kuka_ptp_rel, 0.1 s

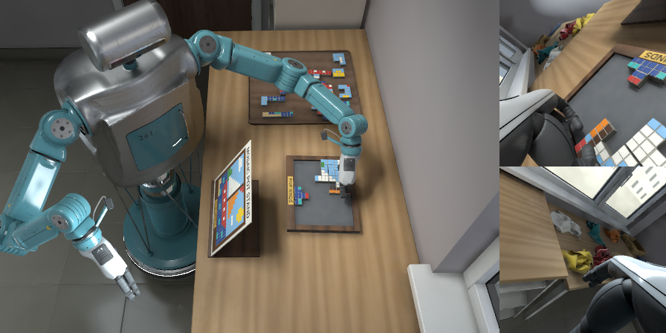R joints 48 56 -13 124 56 -101 36, 474 -330 230, 0 0 -100, 100 0 0, 96, tips 15 -12 123, 21 106 124, 4 106 125. L joints 56 49 -42 66 85 -63 -46, 587 381 35, 1 3 -100, -72 70 2, 15, tips 17 -25 107, 17 -67 108, 7 -45 64. Torso joints 289. Base. Camera 1015 -354 1299, -45 36 -82, 65 76 -2

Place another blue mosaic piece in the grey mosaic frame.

L: PTP_REL {A1 -2.78, A2 3.25, A3 1.17, A4 3.32, A5 0.25, A6 1.92, A7 3.86}
L: GRIP(16.7)
L: SET_middle({middle_x 0.0, middle_y 0.5, middle_z 1.6})
